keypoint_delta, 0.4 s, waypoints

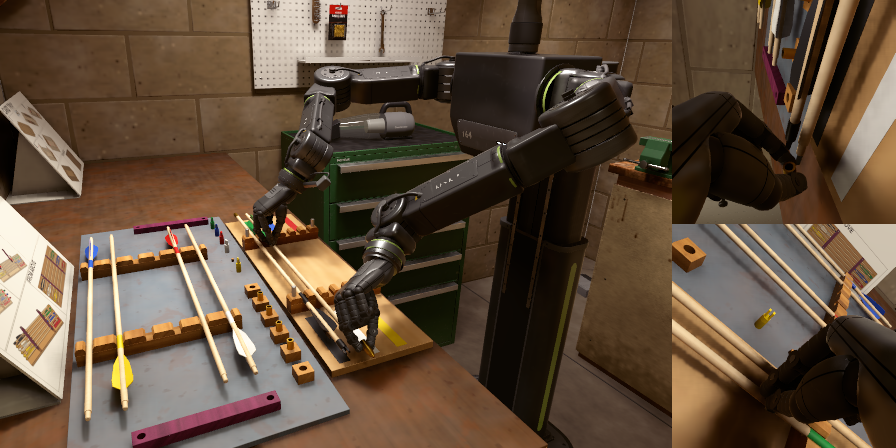R -130 397 927, 0 100 -1, -90 -1 -43, 0, tips 12 36 105, 21 41 105, 5 44 106, -8 34 52, -18 33 47. L 46 402 574, 19 76 -62, 89 13 43, 0, tips 14 -31 104, 13 -50 105, 6 -37 58, -8 -34 51, -18 -34 46. Base. Camera 445, 0 36 93, 100 -1 0

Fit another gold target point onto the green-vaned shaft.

R499517500502501502502501502t502509497i497494498m500496499r500500500l500500500 L496503499500500500500500500t500497499i500503500m500500500r500500500l500501500 B500500500
